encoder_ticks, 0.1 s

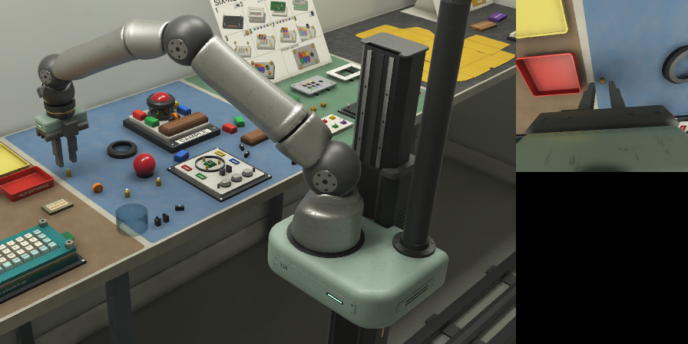R joints 64 48 -5 69 4 63 21, 299 -594 48, 0 0 -100, -100 0 0, 25. Torso joints 447. Base. Camera 1028 763 883, -62 -61 -50, -71 70 3
2772,2600,1991,2830,2096,2762,2289,25,447,0,0,2048

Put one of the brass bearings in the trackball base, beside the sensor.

2772,2606,1991,2844,2097,2742,2288,25,447,0,0,2048
